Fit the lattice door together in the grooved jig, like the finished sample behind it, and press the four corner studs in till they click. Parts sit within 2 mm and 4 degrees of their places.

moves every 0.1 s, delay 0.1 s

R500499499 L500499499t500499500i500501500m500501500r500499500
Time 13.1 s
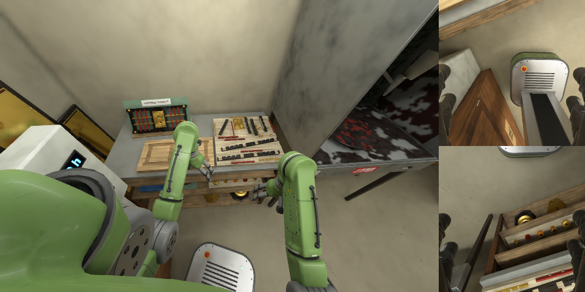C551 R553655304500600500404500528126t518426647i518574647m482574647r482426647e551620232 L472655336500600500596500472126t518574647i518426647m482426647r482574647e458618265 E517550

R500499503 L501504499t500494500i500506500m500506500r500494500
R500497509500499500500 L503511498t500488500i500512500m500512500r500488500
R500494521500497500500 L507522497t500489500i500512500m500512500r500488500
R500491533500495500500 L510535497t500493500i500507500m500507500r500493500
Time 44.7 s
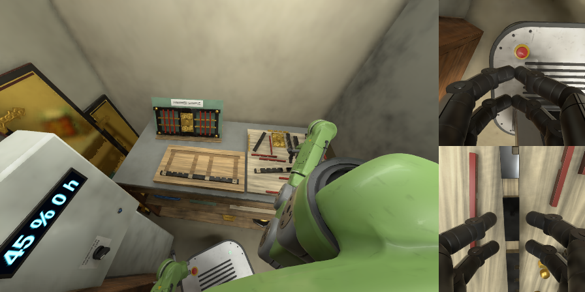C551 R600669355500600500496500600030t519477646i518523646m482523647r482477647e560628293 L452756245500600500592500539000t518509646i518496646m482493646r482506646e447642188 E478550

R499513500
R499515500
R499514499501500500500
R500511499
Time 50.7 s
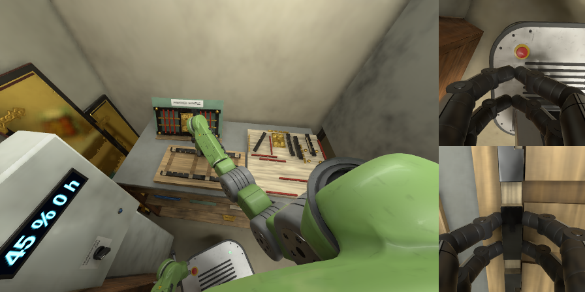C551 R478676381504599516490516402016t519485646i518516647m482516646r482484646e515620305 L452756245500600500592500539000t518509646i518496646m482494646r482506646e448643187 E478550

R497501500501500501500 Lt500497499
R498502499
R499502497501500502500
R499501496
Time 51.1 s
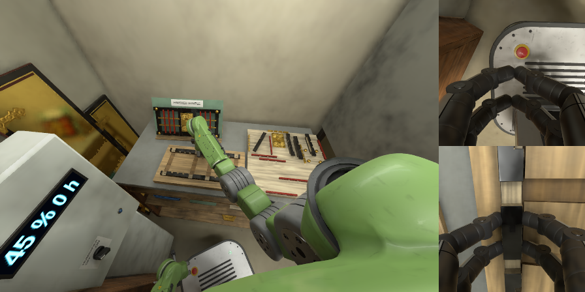C551 R477677381504598517490517402016t519485646i518516647m482516646r482484646e515620305 L452756245500600500592500539000t518508646i518496646m482494646r482506646e447643188 E478550

R499500496497500501500
R499501499493500501500t499520491i500471486m500473487r500526487
R500502500489500502500
R500502501488500502500
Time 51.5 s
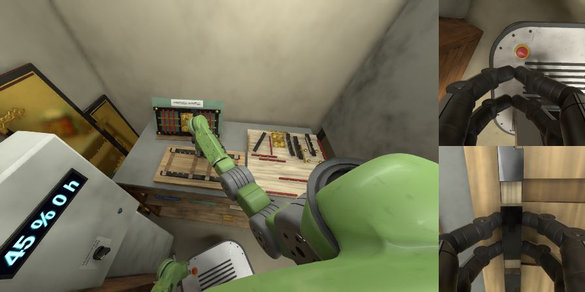C551 R477677380502599511489512401016t519485646i518516646m482516646r482484646e515620306 L452756245500600500592500539000t518508646i518496646m482494646r482506646e447643188 E478550

R500502501490500501500 Lt500498499m500503499
R501501501
hold
hold
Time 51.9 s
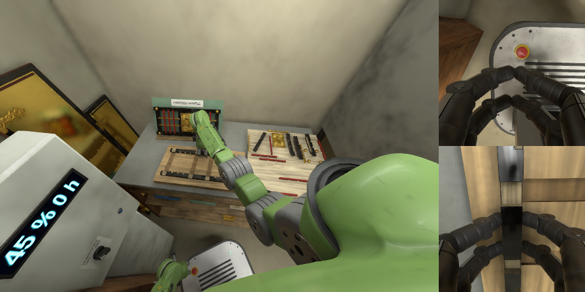C551 R478678381501600500489500401016t518485646i518516646m482516646r482484646e514615313 L452756245500600500592500539000t518509646i518496646m482493646r482506646e448643188 E478550

Rt500515493i500478490m500479490r500520491
Rt500505498i500492497m500493497r500507497
Rt500499500i500501500m500501500r500499500
Rt500499500i500501500m500501500r500499500
Rt500498500i500502500m500501500r500499500
Rt500498500i500502500m500502500r500498500
Rt500495500i500505500m500505500r500495500
Ri500506500m500506500r500494500
Ri500506500m500506500r500494500
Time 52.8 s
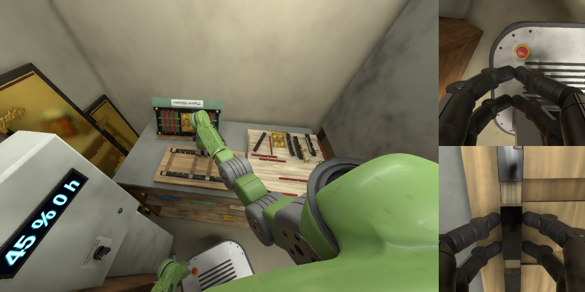C551 R477678381501600500489501401023t518480647i518519646m482519646r482481646e514615313 L452756245500600500592500539000t518509646i518496646m482493646r482506646e448643188 E478550

Ri500505501m500505501r500495501
R500499499i500504501m500504501
R500493499
R501488500m500503501
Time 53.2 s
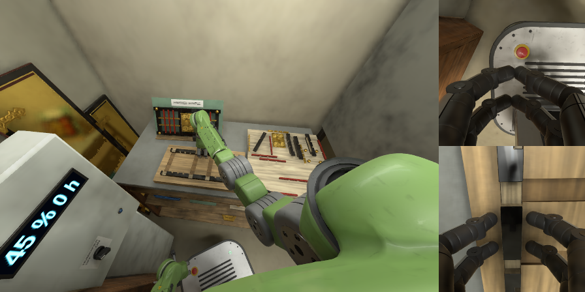C551 R477678381501600500489501401031t518477647i518524646m482524646r482476646e514615313 L452756245500600500592500539000t518509646i518496646m482493646r482506646e448642188 E478550

R502485500i500499500m500499500r500501500
R505487499499502500500i500498500m500498500r500502500
R514487498499508500500r500503500
R525487497500516500500r500502500
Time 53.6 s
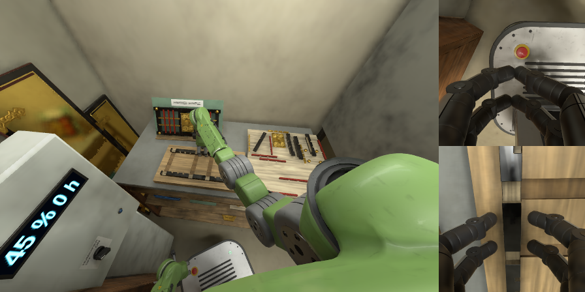C551 R479672381501600500487500401031t518477647i518524647m482524647r482475647e515613313 L452756245500600500592500539000t518509646i518496646m482493646r482506646e448642187 E478550

R539489495500525500500
R550493494500531500500
R556497494500535500500
R557499494500536500500
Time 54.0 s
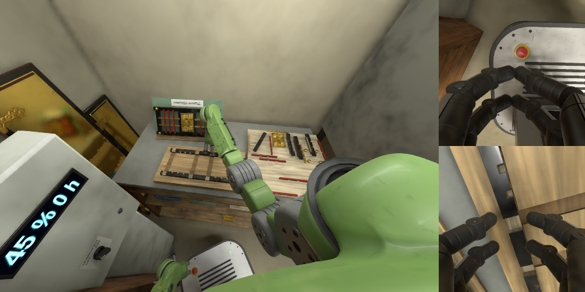C551 R493669380500600500458500409030t518477647i518524647m482524647r482477647e522616309 L452756245500600500592500539000t518509646i518496646m482493646r482506646e448642187 E478550

R557499495499536500500
R557499497499536499500
R556500503499537499500
R554500510500537499500
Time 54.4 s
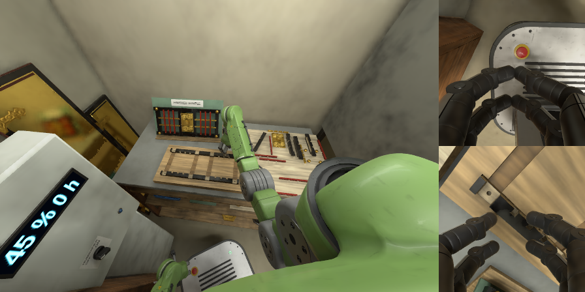C551 R516668378500600500419500442030t518477647i518524647m482524647r482477647e532620304 L452756245500600500592500539000t518509646i518496646m482493646r482506646e447643188 E478550

R552500518500537499500
R550499524500536499500 Lm500504498
R549499528500536500500
R547499529500535500500e519488528
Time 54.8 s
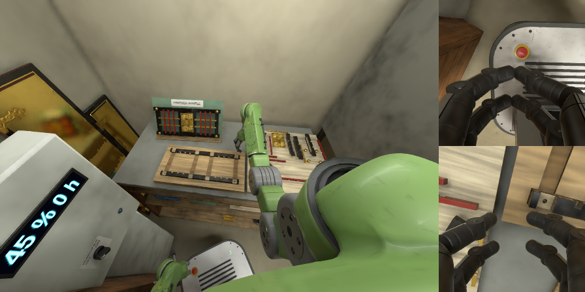C551 R537669385500600500400500491030t518477647i518524647m482524647r482477647e540621310 L452756245500600500592500539000t518509646i518496646m482493646r482506646e447643188 E478550

R545499529500534500500e520484527 Lm500504499
R542499526501531499500
R532498520501524499500
R520498513501516499500
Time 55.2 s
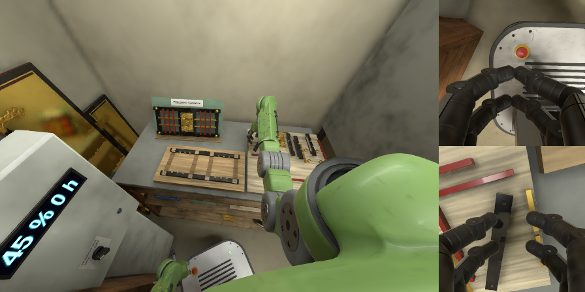C551 R558668398500600499410500543030t518477647i518524647m482524647r482477647e549613324 L452755245500600500592500539000t518509646i518496646m482494646r482507646e447642187 E478550

R509499506
R502499501501502500500
hold
hold
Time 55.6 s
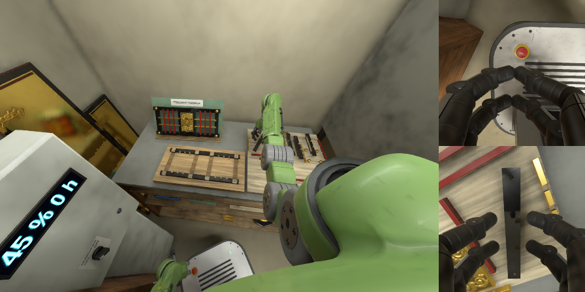C551 R561668401500600499414500552030t518477647i518524647m482524647r482477647e550612325 L452755245500600500592500539000t518509646i518496646m482494646r482507646e447642187 E478550

hold
R500499499
hold
R499499498
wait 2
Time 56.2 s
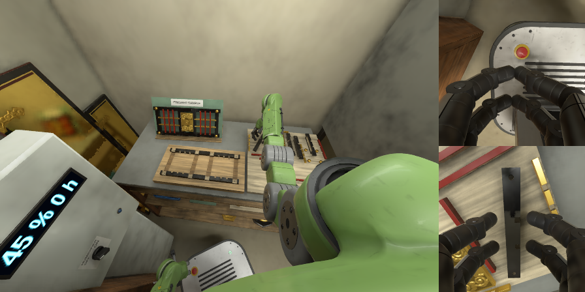C551 R561668401500600499414500552030t518477647i518524647m482524647r482477647e550612325 L452755245500600500592500539000t518509646i518496646m482494646r482507646e447642187 E478550

Lm500503498
hold
R500500499
R500503499
R500507499 Lt500497499
R499511499
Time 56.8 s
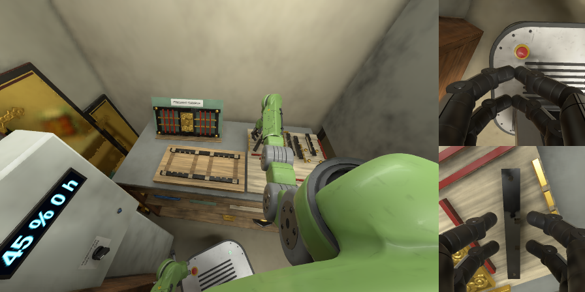C551 R561669401500600499414500552030t518477647i518524647m482524647r482477647e550613325 L452755245500600500592500539000t518509646i518496646m482493646r482506646e447642187 E478550

R499513499501500500500
R499515499
R500513499
R500509499
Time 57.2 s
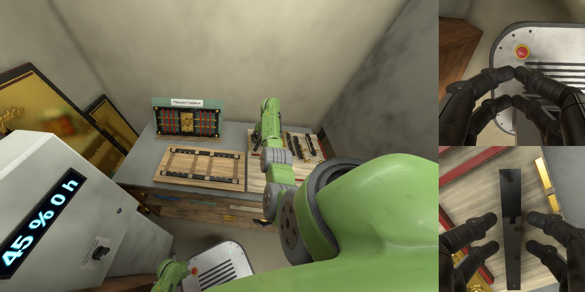C551 R561675401500600500414500552030t518477647i518524647m482524647r482477647e550615324 L452755245500600500592500539000t518508646i518496646m482493646r482506646e447642187 E478550

R500505499t500505500i500494500m500495500r500506500
R500503499 Lt500498499
Rt500505500m500495500r500506500 Lm500504499
Rt500505500i500494500m500495500r500506500
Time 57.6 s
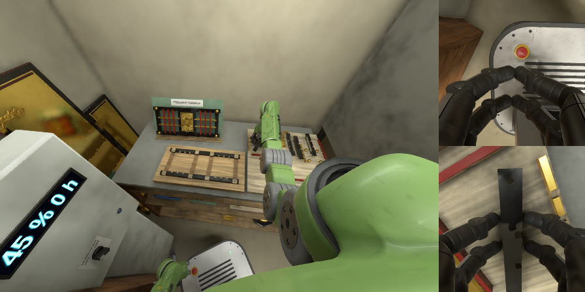C551 R561677401500600500414500552022t518481647i518519647m482520647r482481647e550616324 L452755245500600500592500539000t518509646i518496646m482493646r482506646e447642187 E478550

Rt500505500m500495500
Rt500505498i500491497m500492497r500508497
Rt500515493i500477489m500478490r500523489
Rt500522489i500467482m500468483r500532482
Rt500520491i500471485m500472486r500529485
R499497499t500519491i500472486r500528486
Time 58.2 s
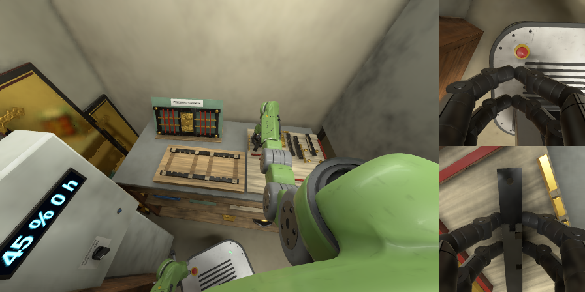C551 R561678401500600500414500552016t518484646i518516646m482517646r482485646e550616324 L452755245500600500592500539000t518509646i518496646m482494646r482506646e447642187 E478550

R499493498
R499487497
R497482495500499500500
R492480489500497501500i500471485m500472486r500528485
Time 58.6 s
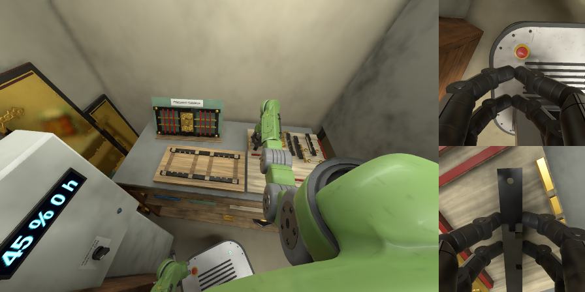C551 R561674400500600500414500551016t518484646i518516646m482517646r482485646e550616324 L452755245500600500592500539000t518509646i518496646m482494646r482506646e447642187 E478550

R485482480500495502500
R478487471499494503500
R472493463499492504500
R468497459499490505500
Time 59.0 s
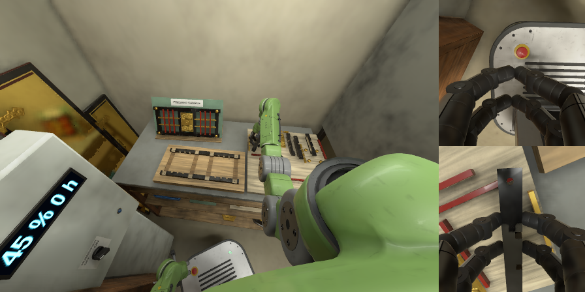C551 R552668389496600501410496544016t518484646i518516646m482517646r482485646e547619314 L452755245500600500592500539000t518509646i518496646m482494646r482506646e447642187 E478550

R467498458499490505500
R467499458499490505500
R468500458500490505500
R468500458500490505500
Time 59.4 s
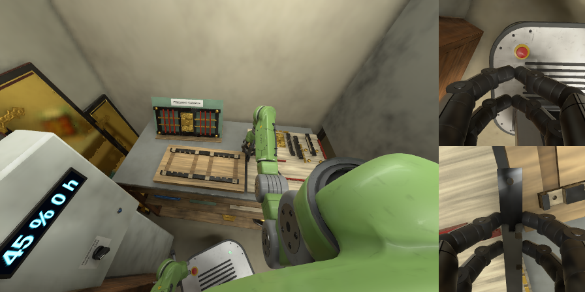C551 R539667372489599500405490530016t518484646i518516646m482517646r482485646e543625298 L452755245500600500592500539000t518509646i518496646m482494646r482506646e447642187 E478550

R468500458500490505500
R469502459500490505500
R470503462500491505500
R475503468499493505500
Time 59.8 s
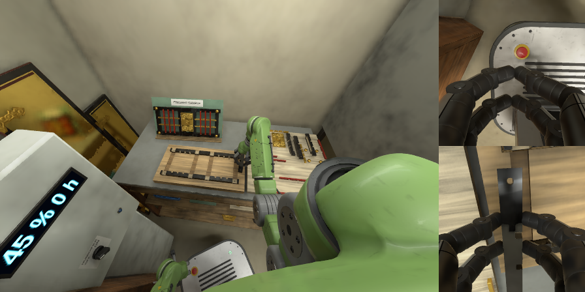C551 R526668356483599500403483517016t518484646i518516646m482517646r482485646e540629283 L452755245500600500592500539000t518509646i518496646m482494646r482506646e447642187 E478550

R483502477499495503500
R490502487500497502500
hold
R499501498499499501500
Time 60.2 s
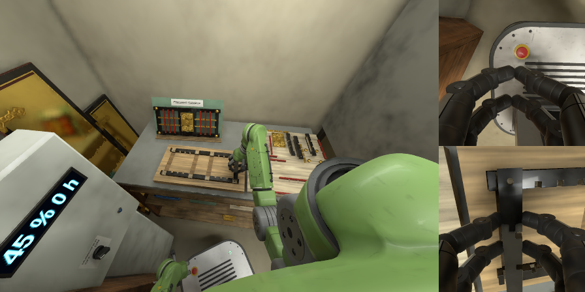C551 R521668350480598499403480513016t518484646i518516646m482517646r482485646e540631278 L452755245500600500592500539000t518509646i518496646m482494646r482506646e447642187 E478550

hold
hold
Lm500503498
R500503500t500520490m500471485r500529485
R501509500499501500500
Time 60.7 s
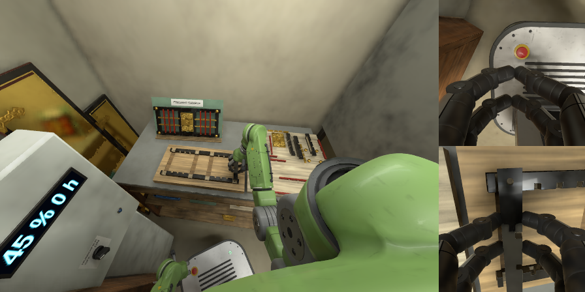C551 R521669350480598498403480512016t518484646i518516646m482517646r482485646e540630278 L452755245500600500592500539000t518509646i518496646m482493646r482506646e447642187 E478550

R501513500
R501512500i500470484
R500508502
R501504504
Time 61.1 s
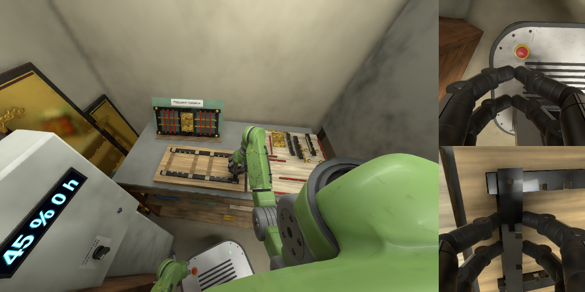C551 R522673350480598497403480513016t518485646i518516646m482517646r482485646e540633278 L452755245500600500592500539000t518509646i518496646m482493646r482506646e447642187 E478550

R501503504502500500500t500521490i500469484m500470484r500530484
R501504502504500500500i500468483m500469484r500531483
R502505500504500499500
R504505499t500522489m500468483r500532482
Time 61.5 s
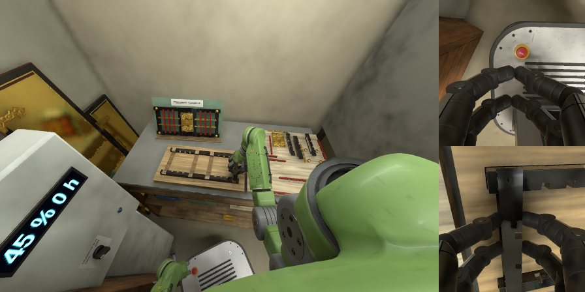C551 R522674352479598500403479513015t518485646i518516646m482516646r482485646e540634278 L452755246500600500592500539000t518509646i518496646m482493646r482506646e447642188 E478550

R504505498501500496500 Lm500504499
R501504499500500491500i500467482
R499504499499500487500t500522489i500466482m500467482r500533482
R498504500499500486500i500465481m500466481r500533481
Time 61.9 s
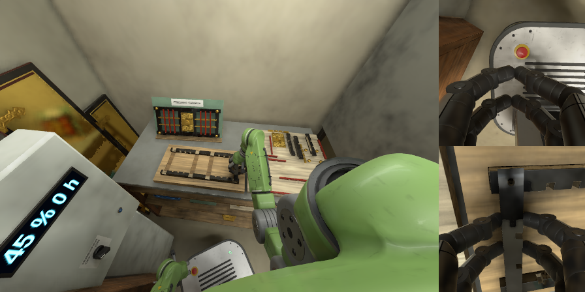C551 R523675351485599501402485512015t518485645i518516646m482517646r482485646e540634277 L452755245500600500592500539000t518509646i518496646m482493646r482506646e448642188 E478550

R498504501499501489500r500534481
R498503502500501494500
R499502501
R500502500
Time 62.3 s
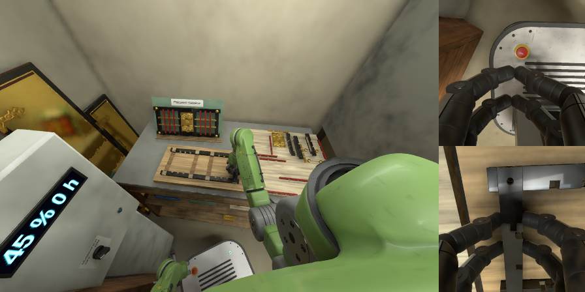C551 R522676351500600499401500513015t518485646i518516646m482516646r482485646e538633279 L452755246500600500592500539000t518509646i518496646m482493646r482506646e447642188 E478550

R500503499
hold
hold
hold
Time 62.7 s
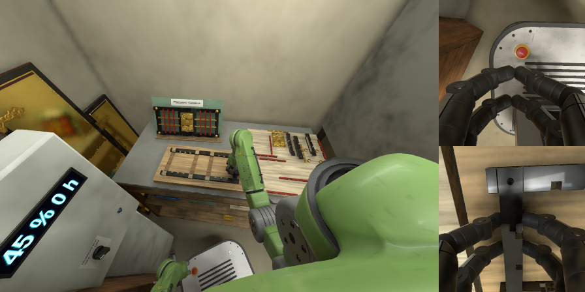C551 R522677351500600500401500513015t518485646i518516646m482516646r482485646e538633278 L452755245500600500592500539000t518509646i518496646m482493646r482506646e447642187 E478550

Rt500512495i500481492m500482492r500518492
Rt500499500i500499500m500499500r500501500
Ri500501500m500501500r500499500
Rt500499500i500501500m500501500r500499500
Rt500499500i500502500m500501500r500499500
Rt500498500i500502500m500502500r500498500
Rt500497500i500504500m500503500r500496500
Rm500504500r500496500 Lt500497499
Rt500499500i500504500r500496500
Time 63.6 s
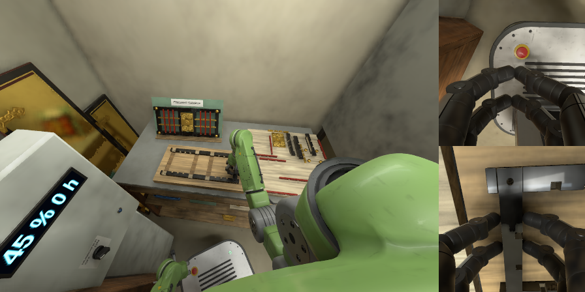C551 R522677351500600500401500513025t518480646i518521646m482520646r482481646e538633278 L452755245500600500592500539000t518509646i518496646m482493646r482506646e447642187 E478550

Rm500503500
R500496499
R500490500
R501486500t500499500i500499500m500500501r500498500
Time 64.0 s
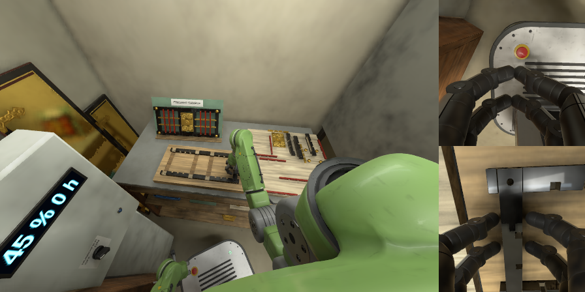C551 R522676351500600500401500513028t518479646i518523646m482523646r482478646e538633278 L452755245500600500592500539000t518508646i518496646m482493646r482506646e447642187 E478550

R502487500i500499500
R507489500t500498500 Lt500498499
R516488503i500500501
R528488506r500500501
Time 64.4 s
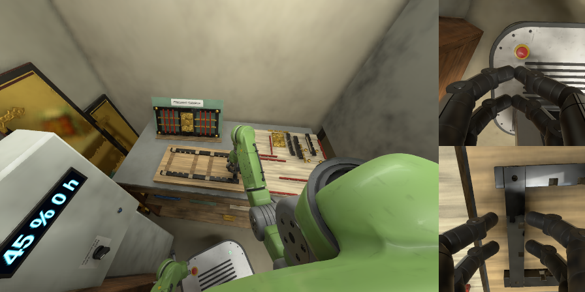C551 R525670351500600500401500513029t518478646i518522646m482523647r482477646e538630279 L452755245500600500592500539000t518509646i518496646m482493646r482506646e447642187 E478550

R540491509500499500500e507489506
R548495510e509491507
R551497511r500501500e510492509 Le500499502
R552499511
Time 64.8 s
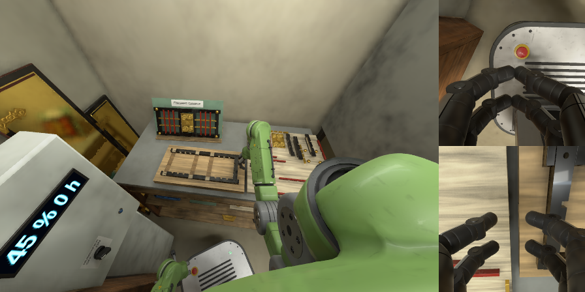C551 R543669356499600499401499512029t518477646i518523647m482523647r482477647e542627282 L452757245500600500592500539000t518509646i518496646m482493646r482506646e447643188 E478550

R552499511
R552499511
R553499511
R553499511
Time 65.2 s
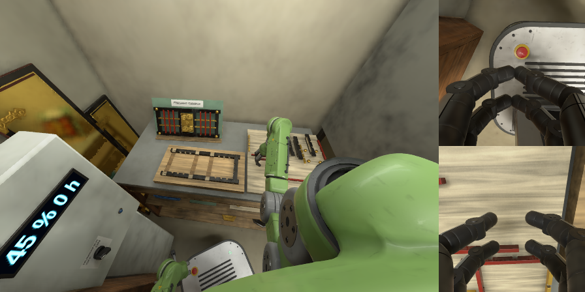C551 R562669360499600499401499512029t518477646i518523647m482523647r482477647e546625286 L452756245500600500592500539000t518509646i518496646m482493646r482506646e447643188 E478550

R552499511501499499500
R552500511
R552499511
R552499511
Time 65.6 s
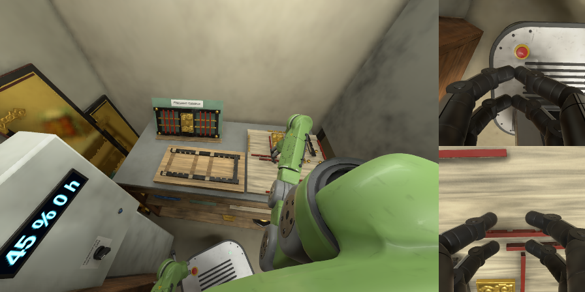C551 R586669365499600499401499511029t518477646i518523647m482523647r482477647e556622297 L452756245500600500592500539000t518509646i518496646m482493646r482506646e447643188 E478550

R551499511
R550499511
R547499510
R539499508
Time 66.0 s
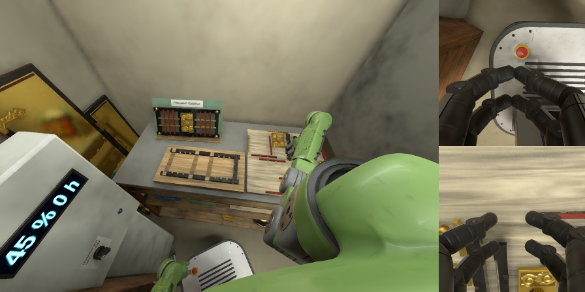C551 R607669370499600499401499511029t518477646i518523647m482523647r482477647e568617305 L452756245500600500592500539000t518509646i518496646m482493646r482506646e447643188 E478550

R527498506501499499500
R515498504
hold
hold
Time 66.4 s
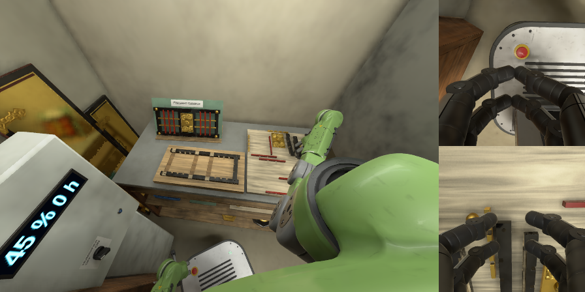C551 R615669372499600500401499510029t518477646i518523647m482523647r482477647e572615308 L451756245500600500592500539000t518509646i518496646m482493646r482506646e447643188 E478550

R499499499 Lm500503498
hold
B504498499
B515492497
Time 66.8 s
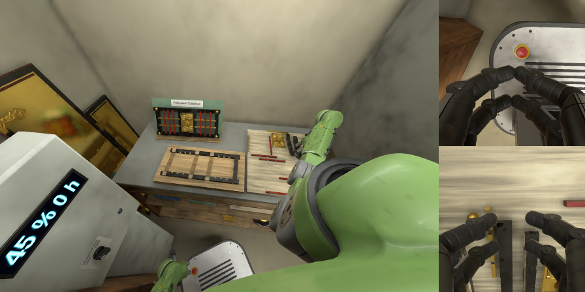C551 R615669372500600500401500510029t518477646i518523647m482523647r482477647e572615308 L452756245500600500592500539000t518509646i518496646m482493646r482506646e447643188 E478550

B528484495
B537479494
B538479494
B529484495
